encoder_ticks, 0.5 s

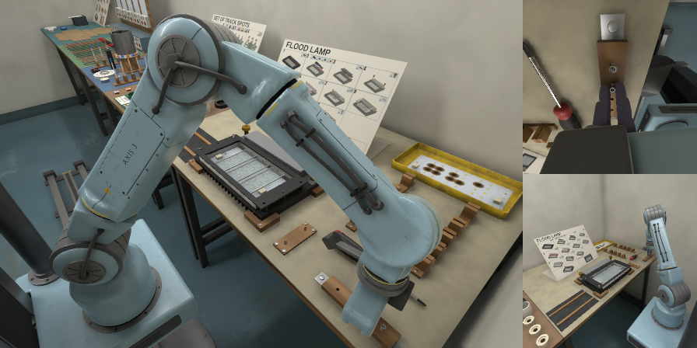R joints 28 33 -32 101 5 61 -8, 378 -393 29, 0 0 -100, -98 -21 1, 8. Torso joints 337. Base. Camera 99 -479 499, 48 63 -61, 78 -63 -3
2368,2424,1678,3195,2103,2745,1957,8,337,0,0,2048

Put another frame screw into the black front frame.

2353,2401,1668,3180,2071,2788,1966,0,337,0,0,2048
